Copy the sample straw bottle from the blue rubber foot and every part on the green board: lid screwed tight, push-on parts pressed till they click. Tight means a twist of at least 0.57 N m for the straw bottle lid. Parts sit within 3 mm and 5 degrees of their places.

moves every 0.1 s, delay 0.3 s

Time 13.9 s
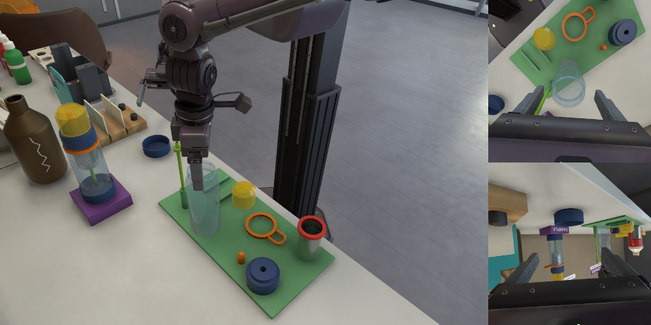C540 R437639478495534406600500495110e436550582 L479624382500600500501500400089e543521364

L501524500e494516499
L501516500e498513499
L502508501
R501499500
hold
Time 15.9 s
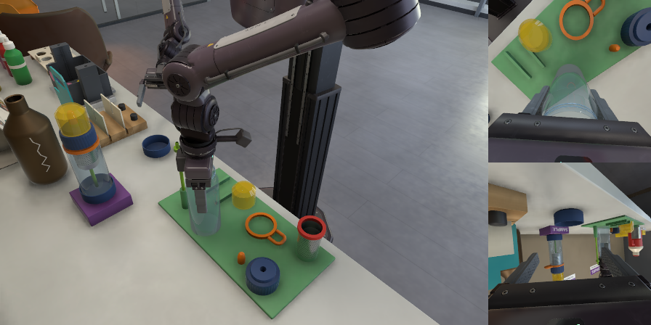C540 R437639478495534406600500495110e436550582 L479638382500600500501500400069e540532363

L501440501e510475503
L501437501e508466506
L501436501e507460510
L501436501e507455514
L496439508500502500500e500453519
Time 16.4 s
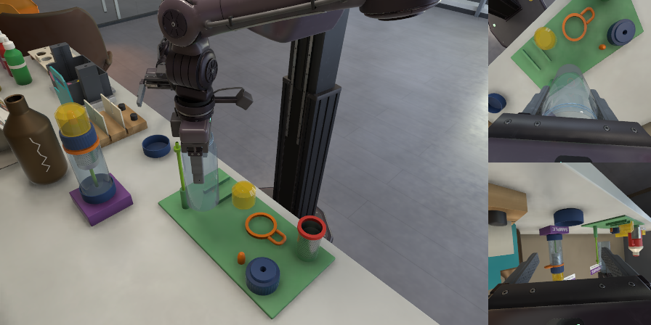C540 R437639478495534406600500495110e436550582 L479614383500600500501500400069e546523363

L489444519500504500500e492454523
L482461533500505499500e479462523
L474484545500507499500e465476519
L470502552500509500500e456489516
L469513553501509501500e453497515
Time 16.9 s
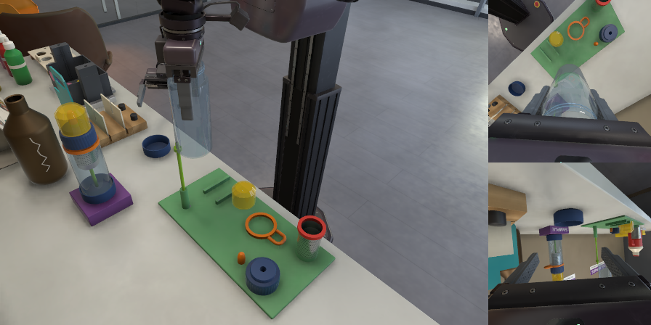C540 R438639478495534406600500495110e436550582 L475581391500600500496500400069e546495374

L470518552501509501500e451501517
L471519552501509501500
L471518552500509501500
L470518552500509501500
L470521552501509501500
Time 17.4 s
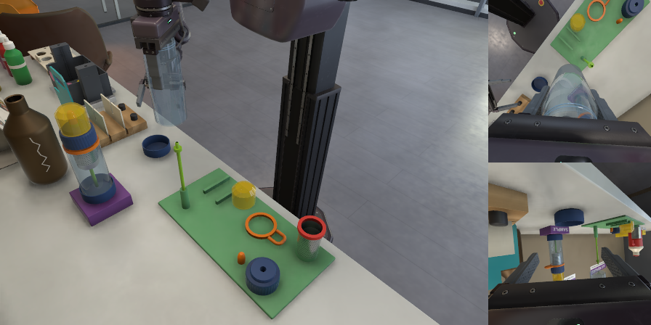C540 R437639478495534406600500495110e436550582 L459586417501600500481500402069e525492382

L472525550501508501500
L475532543500507501500
L480542535500506501500e465526532
L486551524501505501500e471531525
L493556513e477535517
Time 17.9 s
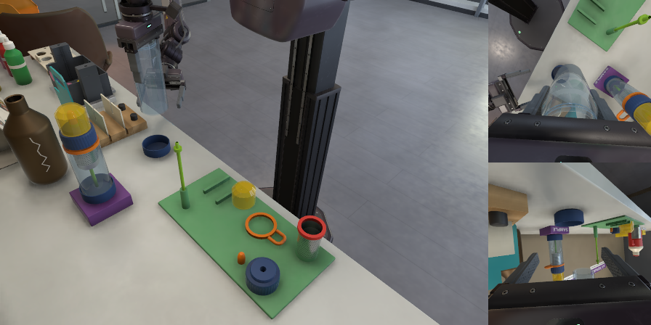C540 R437639478495534406600500495110e436550582 L443598446501600500465500406069e498499399

L498550504
L500537500500500501500
L501521498
L502508499
L502501499
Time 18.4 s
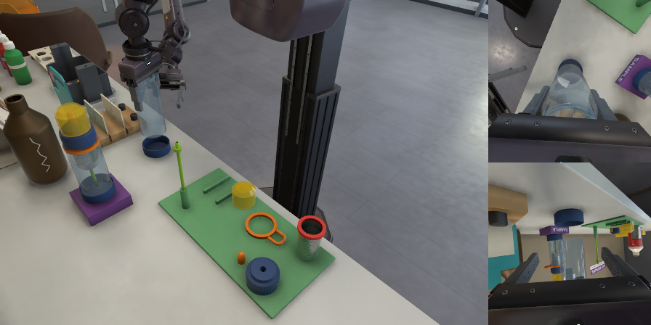C540 R437639478495534406600500495110e435550582 L437626456500600500459500409069e484515411

hold
hold
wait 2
L501499499
hold
hold
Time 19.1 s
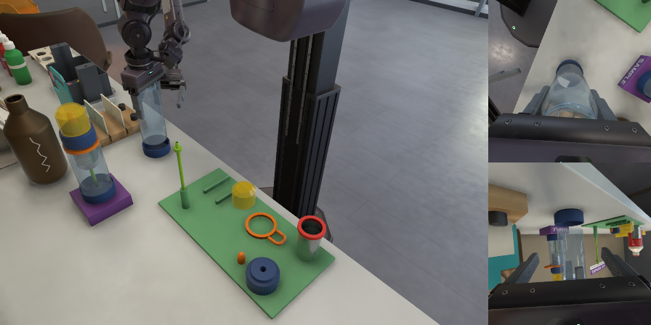C540 R437639478495534406600500495110e435550582 L437629455500600500459500409069e483519411

hold
L502500500
L502503500
L502508500
L502512500e497517499
L502514500
L501515500
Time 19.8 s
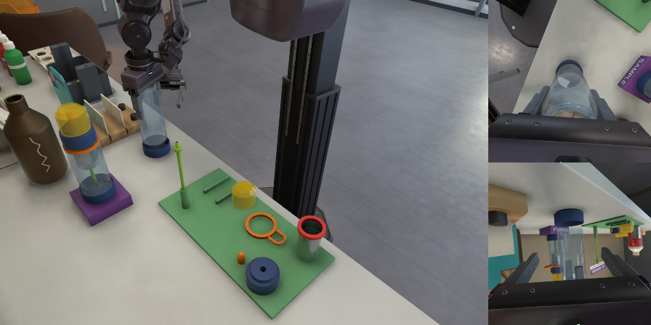C540 R437639478495534406600500495110e435550582 L437630455500600500459500409069e483520411

L501513500
L502512500e498514500
L502510499e499514498
L502509499e499514500
L502512499
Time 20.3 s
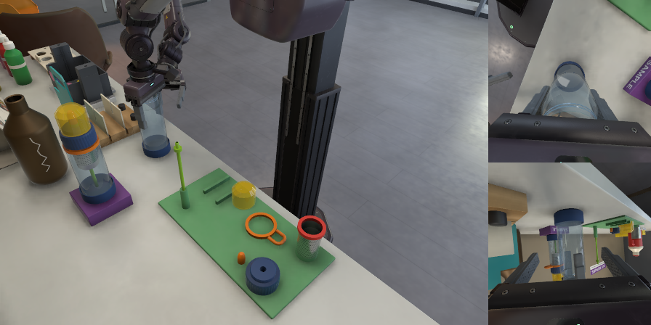C540 R437639478495534406600500495110e436550582 L437638455500600500459500409069e481527411

L502515499
L502516499
hold
hold
L502508499
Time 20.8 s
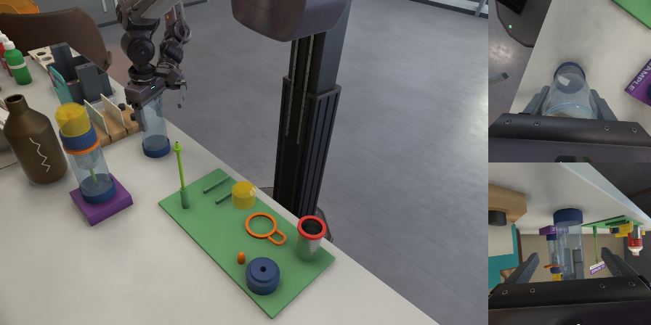C540 R438639478495534406600500495110e435550582 L437640455500600500459500409069e481531410

L502501499500500500522
L502499499
hold
hold
hold
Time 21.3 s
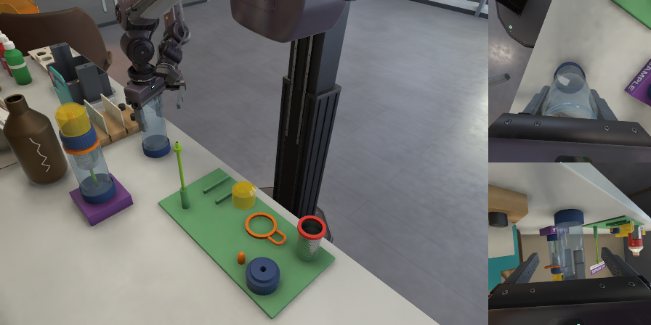C540 R437639478495534406600500495110e435551582 L437640455501600500459500409069e481531410

hold
L501498500
L501489500
R501500499 L501476500
R501503491 L502461500
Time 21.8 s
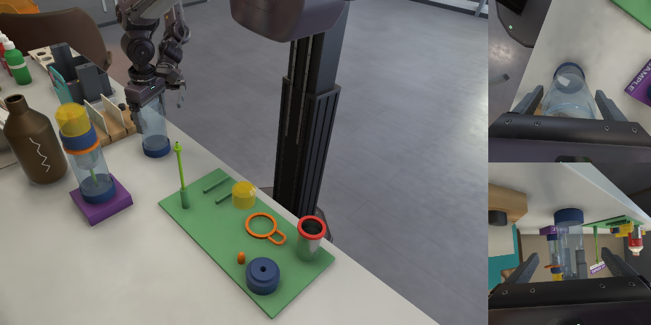C540 R437639478495534406600500495110e436550582 L437640455500600500459500409091e482531410

R501506482 L504451498e508470494
R502509474 L513453488500499500500e514469485
R501511470 L524463477500498500500e521476473
R501510470 L534481467500497500500e527486464
R501509474 L541495460500496500500e531493461
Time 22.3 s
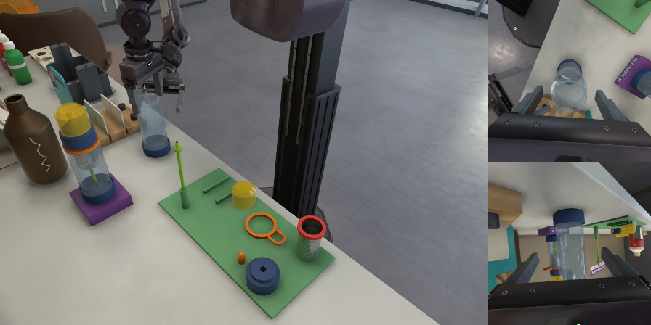C540 R437642471495534406600500495110e432555577 L439619453500600500460500408091e486517404

R500508477 L545501458500496499500e535497460
R500507478500500500460 L545502459500496499500e539498462
R500507480500500500460 L545502459500496500500e543498466
R500506484500500500460 L544502459500496500500
R501503491 L544502459500497499500
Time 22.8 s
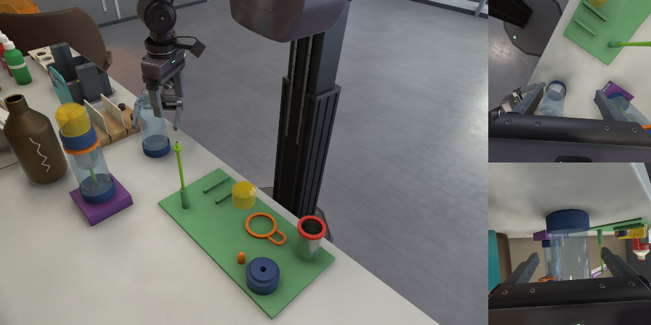C540 R437647457495534406600500495110e428563568 L458614434500600500466500406091e501513387

L545502458500497499500
R501499500501500500460 L545501458500496500500e560504481
R501499500500500500460 L544502459499496500500
R501500500500500500460 L543502459499496500500
R501500500500500500490 L543505459500496499500
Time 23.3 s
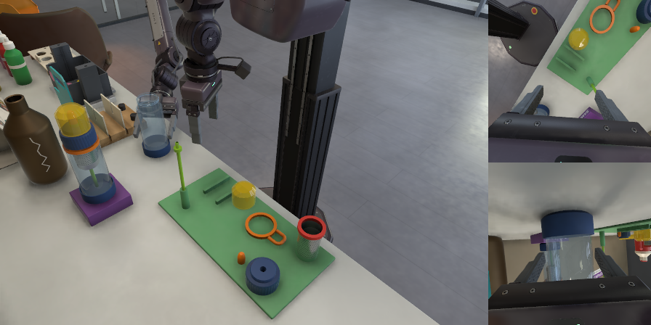C540 R436649452495534406600500495080e427567563 L482615411500600500472500404091e529514369

R501500500500500500490 L541513461500496500500
R501500500500500500490 L538524464500496500500e554537506
L530538472e537537505
Re499499497 L521549481499498499500e516530503
L511554490e498521499
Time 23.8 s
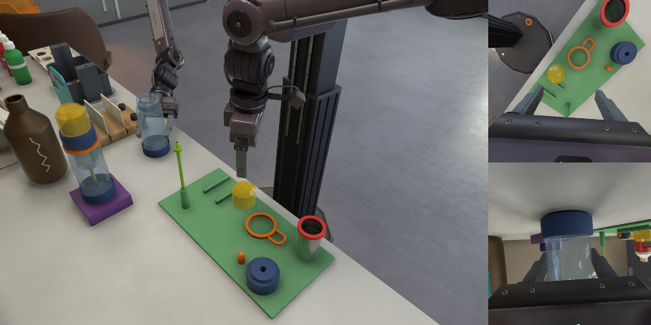C540 R436649451495534406600500495070e427567563 L505620389499600501479501402091e567523364

L503552497e486516495
L500539500e485511495
L500525501e491509497
L500512501e496507499
L500503501
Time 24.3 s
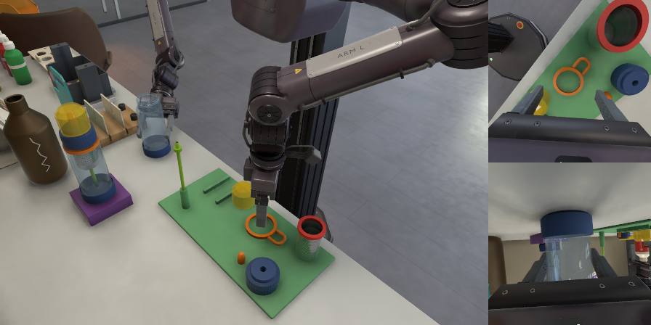C540 R436649451495534406600500495070e427567562 L513647381501600501482501402091e574538365

hold
L500499501
hold
hold
L500499502
L499499502
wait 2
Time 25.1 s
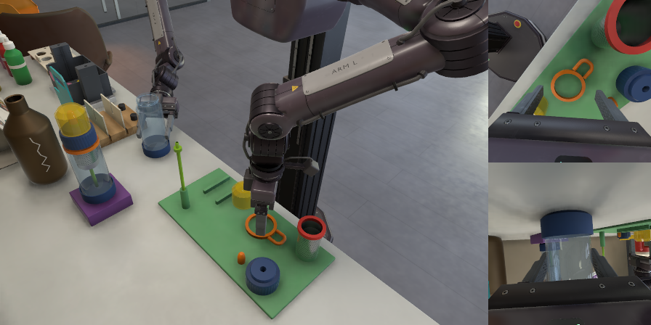C540 R436649451495534406600500495070e427567562 L512652381500600500482500402091e572541365

hold
L499509502
L498518502
L499520501
L499517501
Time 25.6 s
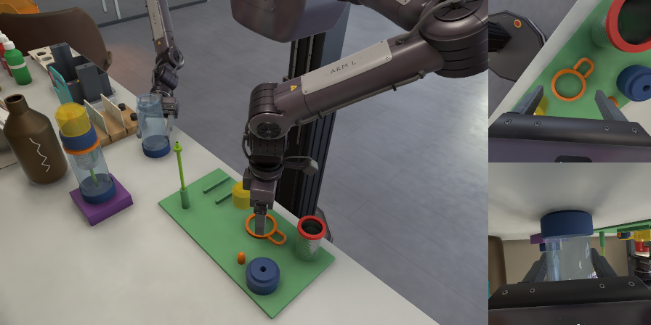C540 R436649451495534406600500495070e427567562 L512652381500600500482500402091e572541364

L500510501
hold
hold
hold
L500499501500500500476
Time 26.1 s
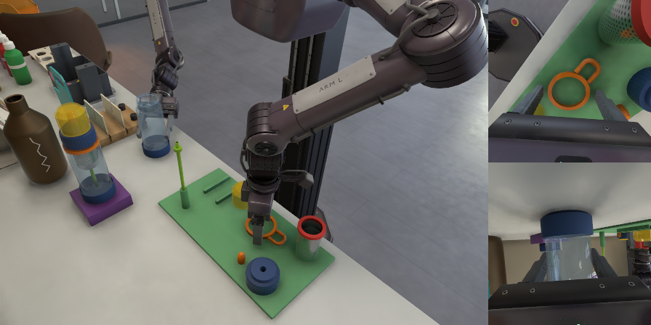C540 R436649451495534406600500495070e427567562 L511661382500600500482500402091e566544363

hold
hold
hold
hold
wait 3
L501493501500500500493
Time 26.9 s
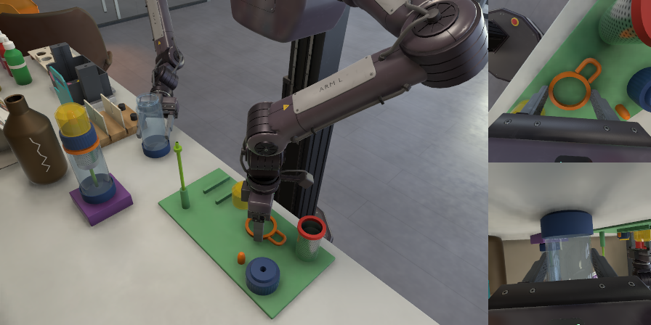C540 R436649451495534406600500495070e427567562 L511661382500600500482500402073e567544363

L501482501500500500504
L500468501
L500453501
L500443501
L501439501
L501446501
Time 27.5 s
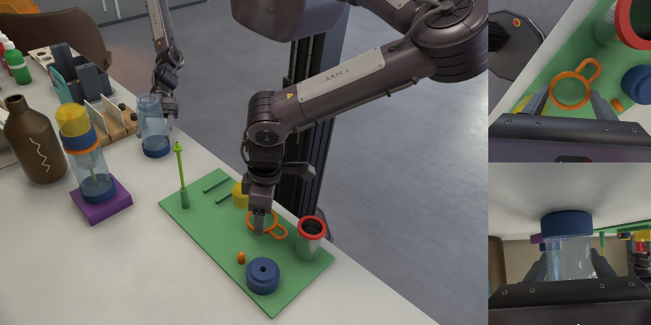C540 R436649451495534406600500495070e427567562 L511653382500600500482500402072e571542364

L500460501500501500500
L498469502500502500500
L498472502500502499500e498491500
L496471505500504499500e494484498
L489469512500513500500e484476496
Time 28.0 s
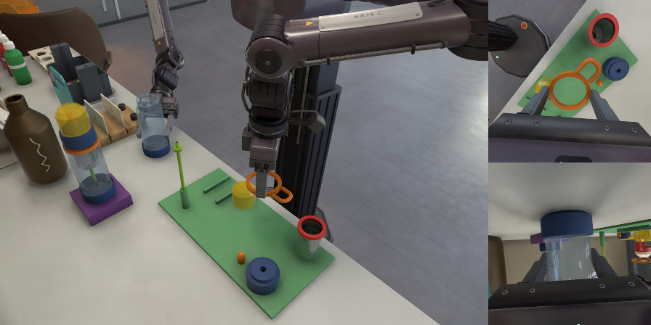C540 R436649451495534406600500495070e427567562 L511625382499600500481500402072e581537367

L483467518500521500500e478471494
L476471524500530500500e467466494
L466482533500542500500e449465494
L459492540500550500500e436468497
L457500544500552500500e430475503
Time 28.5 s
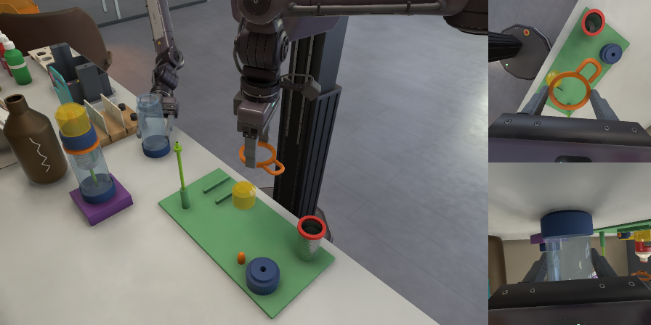C540 R436649451495534406600500495070e427567562 L506608386500600500462500407072e575527366

L456504544500553501500e430482509
L456505544501553501500e432487515
L457505543501553501500e436490522
L457505543501554501500e440492528
L456504543501553501500e444494533
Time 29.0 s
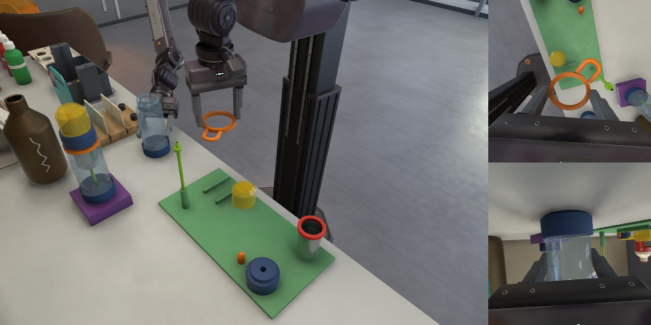C540 R436649451495534406600500495070e427567562 L485604407501600499403501474072e541511367

L457505543501553501500e447500536
L457505543500553501500e452502538
L457504542500553501500e457500543
L459505541501552501500e463499547
L460506540501551501500e468499549
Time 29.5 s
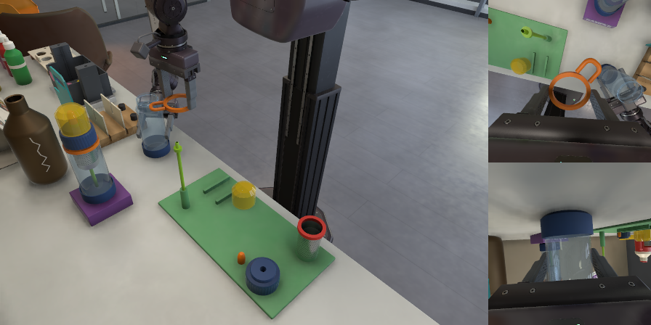C540 R436649451495534406600500495070e427567562 L461607431501600500428501570072e508506383

L467509532500542501500
L481515518500525501500
R501500501 L493515507501510501500
L500507500501503501500
hold
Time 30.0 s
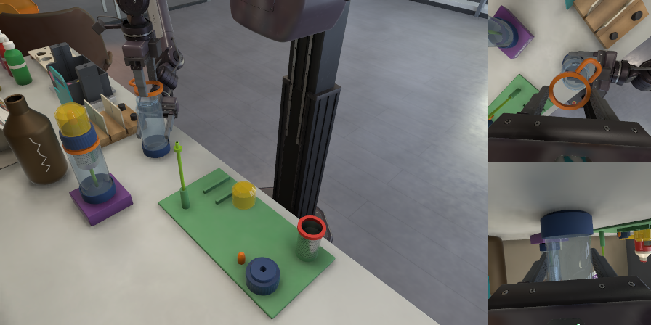C540 R436649451495534406600500495070e427567562 L438611453501600499515500599072e488506409

L502499499
hold
hold
hold
L502500499
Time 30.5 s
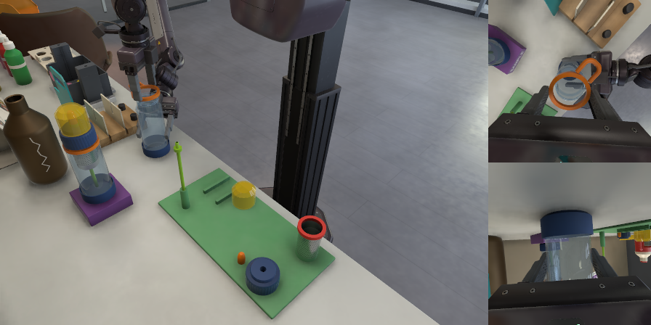C540 R436649451495534406600500495070e427567562 L436615455500600500524500597072e486509411

L503500498
hold
hold
hold
L501501502500499500500
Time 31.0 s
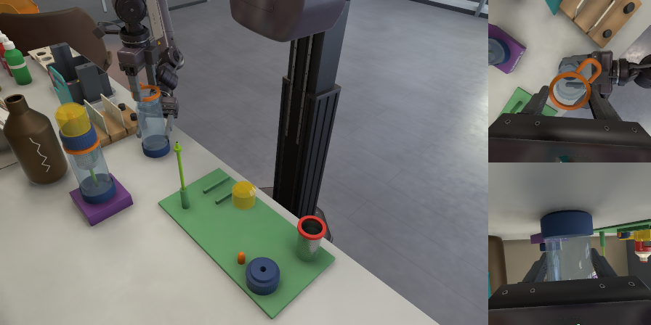C540 R436649451495534406600500495070e427567562 L437615455500600500524500597072e487509411

L501503502
L501507501500499500500
L502510500
L502513500
L501514500
L501513500
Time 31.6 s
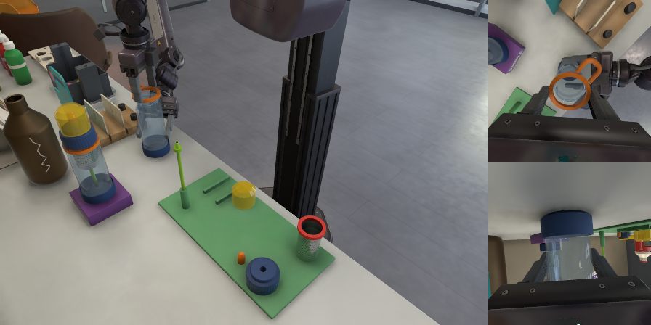C540 R436649452495534406600500495070e427567562 L437617455500600500523500597072e486510411

L501511500
L502506500
hold
hold
hold
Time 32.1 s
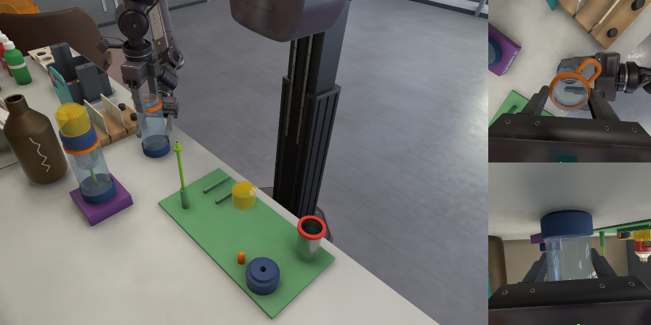C540 R436649452495534406600500495070e427567562 L437625455500600500523500597072e484515412

L502500500500500500522
hold
hold
hold
hold
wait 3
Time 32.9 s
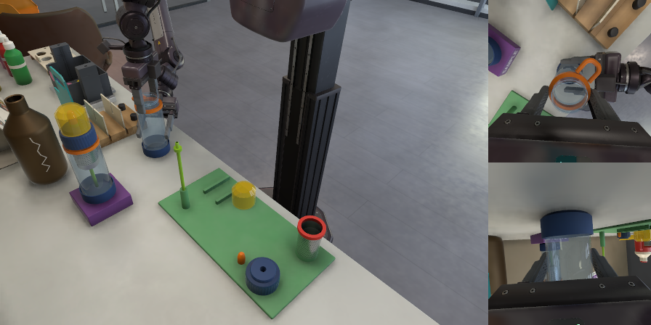C540 R436649451495534406600500495070e427567562 L437625456500600500523500597079e484515412

L501493500
L501482500
L509475492500496500480
L524477479500490500500
L536485467500485500500e525486464
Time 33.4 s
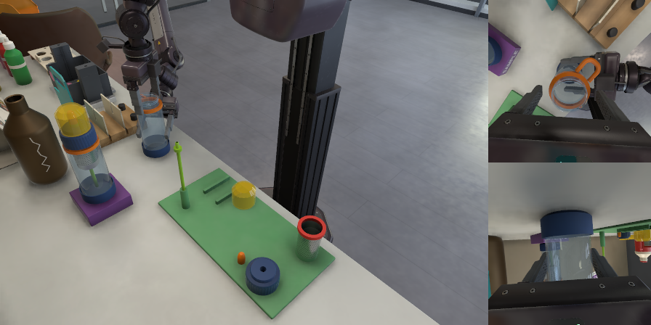C540 R436649452495534406600500495070e427567562 L437623456500600500523500597094e484514412

L544497461500481500500
L547504458500480500500
L547507458500480499500
L547507458500480499500
L547507459500480500500e544502466
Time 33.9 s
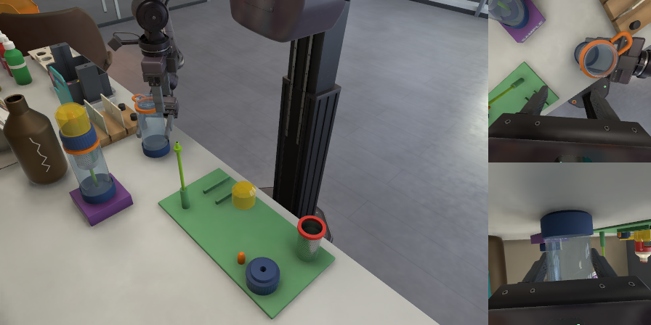C540 R436649452495534406600500495070e427567562 L453616440499600500497500600074e496507396

L546506459500480500500
L546506459500480499500e554512469
L546507458500480499500e564528467
L547507458499479500500e574541471
L548507457499479500500e578534484
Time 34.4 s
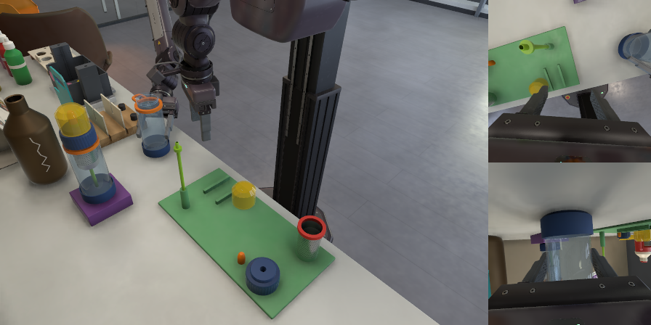C540 R436649452495534406600500495070e427567562 L478620417500600501459499591074e520509374

L547507457499480499500
L546506459500480500500
L545506459500480500500
L546507459500479499500
L546507458499479499500
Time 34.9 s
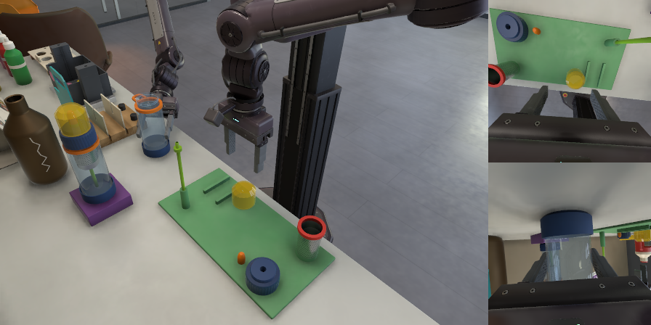C540 R436649452495534406600500495070e427567562 L506624391499600501425499566074e570528364

L546507459499480500500e548520530
L544507460499481500500e536506527
L536510467499485499500e521498517
L519516481499491500500e507497506
L507514492499496500500
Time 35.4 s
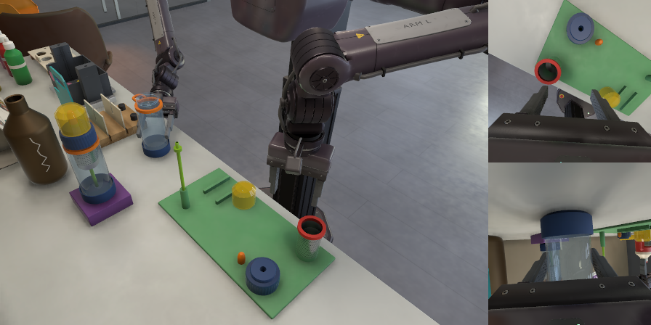C540 R436649452495534406600500495070e427566562 L531628368500600501405500532074e601540380

L502506498
hold
hold
hold
hold
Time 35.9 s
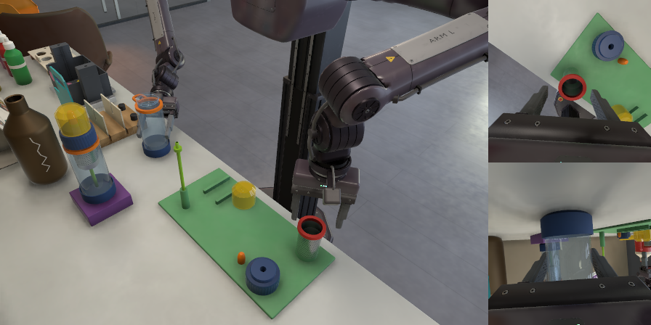C540 R436649452495534406600500495070e427566562 L537634362500600500403500524074e603540382

L499499502
L498499502
hold
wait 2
L499505502
L497511503
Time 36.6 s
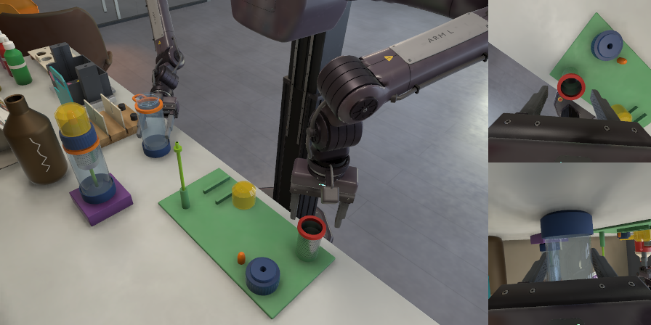C540 R436649451495534406600500495070e427566562 L536633363500600500403500524074e603540382

L497513502
L499511501
L501507501
hold
L500499501
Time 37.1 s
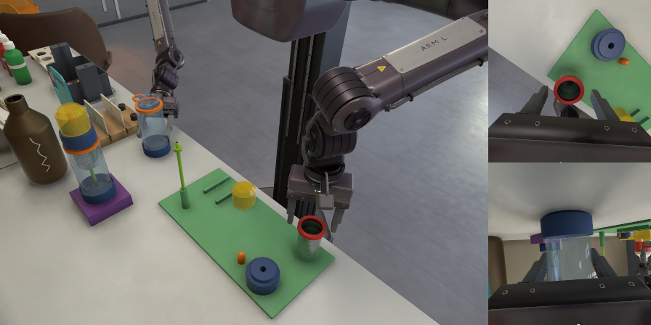C540 R436649451495534406600500495070e427566562 L535638363500600500403500524074e601539380

hold
L500499501500500500476
hold
hold
hold
hold
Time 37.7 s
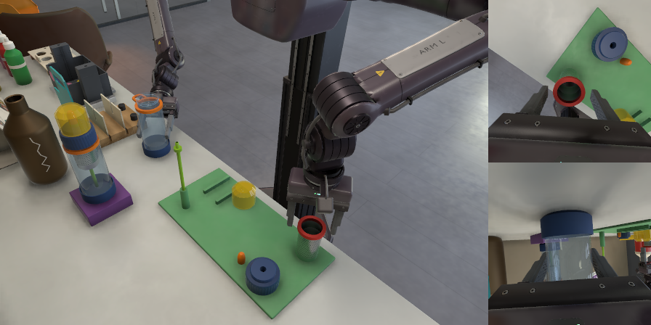C540 R436649451495534406600500495070e427566562 L535639363500600500403500524069e600539379

hold
L500497501500500500494
L499488501
L497478504
L487471514
L475468525
